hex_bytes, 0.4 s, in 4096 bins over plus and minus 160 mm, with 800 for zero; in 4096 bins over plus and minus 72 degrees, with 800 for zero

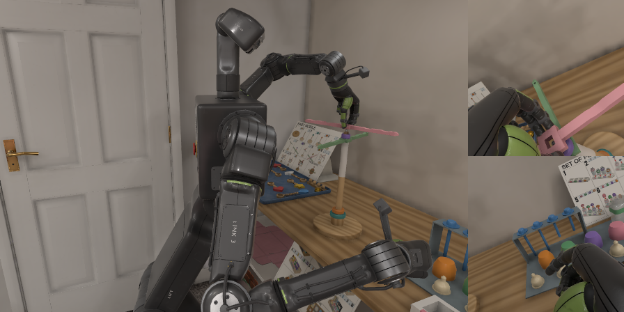R 391 413 661, 7 49 87, 100 -4 -6, 47, tips 15 4 125, 16 89 126, 6 43 74, -10 40 66, -21 39 60. L 398 181 1079, -3 100 -6, -77 -6 -64, 26, tips 17 -24 125, 21 -66 125, 4 -65 124, -10 -40 66, -21 -39 60. Base. Camera 1383, 0 27 96, 100 0 0

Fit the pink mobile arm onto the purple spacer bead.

8007FF7FF8008008008328008008008008008008008008008008008008008008008057F78C27F5804810E0B800800800800800800800800800800800800800800800800800800
